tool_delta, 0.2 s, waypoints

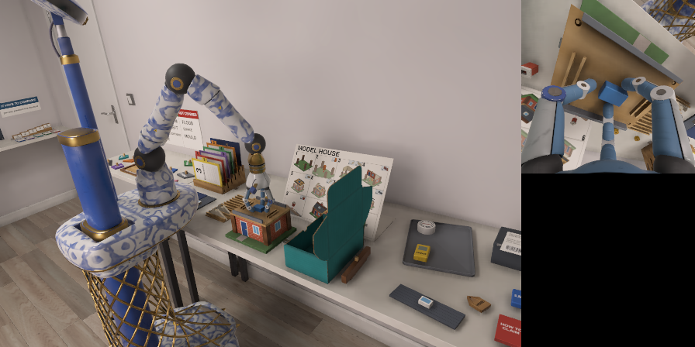R -65 630 1203, -3 100 3, -75 -4 66, 43, tips 0 -28 147, 27 16 146, -26 15 147. Base. Camera 1548, -4 38 92, 99 10 0

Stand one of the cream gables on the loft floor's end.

R500500500500500500503t500498500i500499500m498501500 B500500500
